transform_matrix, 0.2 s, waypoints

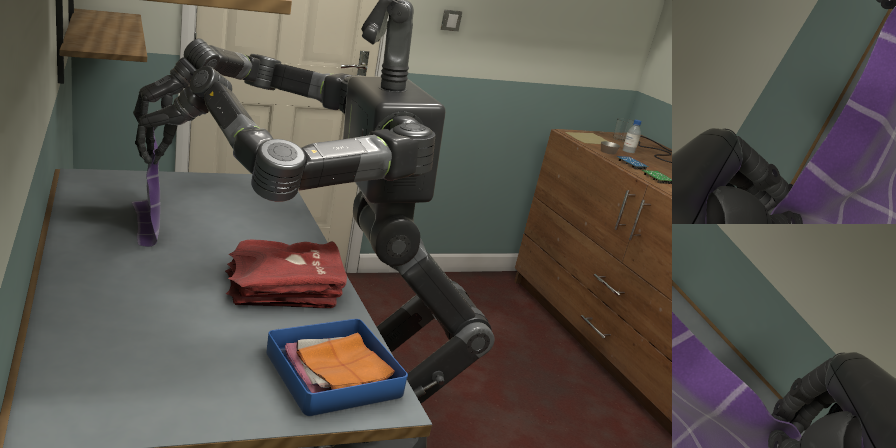R 573 -202 221, 12 -2 -99, 96 25 11, 0, tips 16 45 121, 22 57 125, 4 55 123, -13 52 122, -27 54 109. L 571 25 219, 16 10 -98, -90 42 -10, 0, tips 15 -41 125, 23 -51 126, 4 -49 126, -13 -47 122, -28 -49 110. Base. Camera 593 1613 784, -26 -88 -40, -96 23 13
right matrix: -0.249 0.961 0.120 0.573 0.967 0.253 -0.020 -0.202 -0.050 0.111 -0.993 0.221; gripper: 0.000; thumb: 0.016 0.045 0.121; index: 0.022 0.057 0.125; middle: 0.004 0.055 0.123; ring: -0.013 0.052 0.122; little: -0.027 0.054 0.109
left matrix: -0.400 -0.903 0.157 0.571 -0.904 0.417 0.097 0.025 -0.153 -0.103 -0.983 0.219; gripper: 0.000; thumb: 0.015 -0.041 0.125; index: 0.023 -0.051 0.126; middle: 0.004 -0.049 0.126; ring: -0.013 -0.047 0.122; little: -0.028 -0.049 0.110
base: 0.000 0.000 0.000

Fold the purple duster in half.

right matrix: -0.251 0.962 0.107 0.556 0.967 0.255 -0.023 -0.202 -0.050 0.098 -0.994 0.204; thumb: 0.017 0.055 0.117; index: 0.020 0.047 0.122; middle: 0.004 0.053 0.123
left matrix: -0.401 -0.904 0.148 0.554 -0.904 0.417 0.095 0.025 -0.148 -0.096 -0.984 0.203; thumb: 0.018 -0.064 0.115; index: 0.020 -0.038 0.120; middle: 0.005 -0.041 0.123; little: -0.027 -0.049 0.110
